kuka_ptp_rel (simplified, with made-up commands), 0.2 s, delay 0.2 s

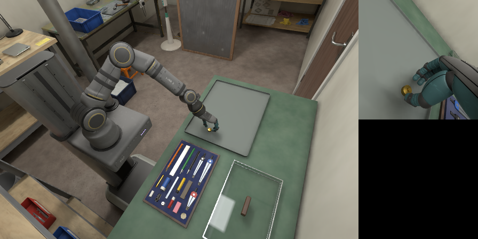R joints -80 51 -39 103 -7 12 65, 437 313 34, 0 0 -100, 100 0 0, 28, tips 13 19 104, 18 60 105, 3 59 105. Torso joints 567. Base. Camera 633 -188 799, -37 49 -79, 87 49 -11

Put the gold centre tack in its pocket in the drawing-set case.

PTP_REL {A1 0.11, A2 1.54, A3 0.19, A4 -0.57, A5 0.50, A6 -0.52, A7 0.59}
GRIP(27.9)
